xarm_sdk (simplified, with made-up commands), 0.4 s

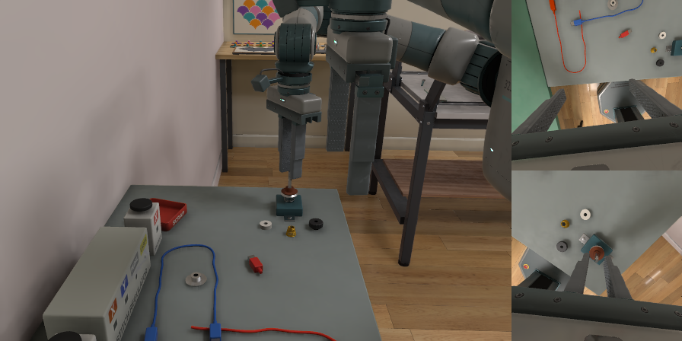R 527 -113 96, 0 0 -100, 46 -89 0, 30. L 495 223 253, 0 0 -100, 0 -100 0, 128. Camera 631 774 483, -3 -91 -40, -100 3 1
right.set_servo_cartesian([527.1, -112.9, 96.1, -179.8, -0.1, 27.7])
right.set_gripper_position(196)
left.set_servo_cartesian([494.9, 223.0, 253.3, 180.0, 0.1, 0.0])
left.set_gripper_position(850)

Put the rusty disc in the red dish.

right.set_servo_cartesian([527.0, -112.8, 59.1, -179.8, 0.1, 27.7])
left.set_servo_cartesian([494.9, 223.4, 253.2, 180.0, 0.1, 0.0])
